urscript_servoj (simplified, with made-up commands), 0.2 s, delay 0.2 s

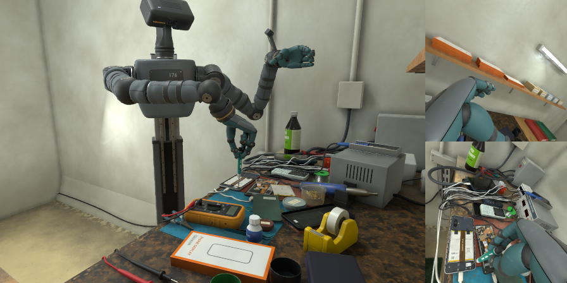R joints 81 -9 -84 54 109 -64 -47, 395 199 122, -7 2 -100, -23 97 3, 2, tips 14 37 124, 25 55 126, 6 53 125, -10 42 58, -22 41 53. L joints -27 48 86 132 88 -64 70, 322 387 411, 79 -56 -24, -61 -76 -23, 96, tips 15 12 123, 21 -106 124, 4 -106 125, -13 -107 122, -28 -104 102. Torso joints 689. Camera 1174 -46 342, -96 20 -22, 20 98 -1
right: servoj([1.4145, -0.1630, -1.4739, 0.9348, 1.9054, -1.1189, -0.8163])
right: rq_move(250)
right: set_thumb([0.014, 0.037, 0.124])
right: set_index([0.025, 0.055, 0.126])
right: set_middle([0.006, 0.053, 0.125])
right: set_ring([-0.010, 0.042, 0.058])
right: set_little([-0.022, 0.041, 0.053])
left: servoj([-0.4757, 0.8303, 1.5083, 2.2980, 1.5292, -1.1133, 1.2223])
left: rq_move(0)
left: set_thumb([0.015, 0.012, 0.123])
left: set_index([0.021, -0.106, 0.124])
left: set_middle([0.004, -0.106, 0.125])
left: set_ring([-0.013, -0.107, 0.122])
left: set_little([-0.028, -0.104, 0.102])
set_torso([0.689])

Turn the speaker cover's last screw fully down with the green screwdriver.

right: servoj([1.4197, -0.1621, -1.4707, 0.9373, 1.9048, -1.1255, -0.8109])
right: rq_move(255)
right: set_thumb([0.014, 0.044, 0.122])
right: set_index([0.023, 0.051, 0.124])
right: set_middle([0.006, 0.050, 0.124])
right: set_ring([-0.010, 0.043, 0.056])
right: set_little([-0.022, 0.041, 0.051])
left: servoj([-0.4758, 0.8314, 1.5091, 2.2975, 1.5295, -1.1139, 1.2232])
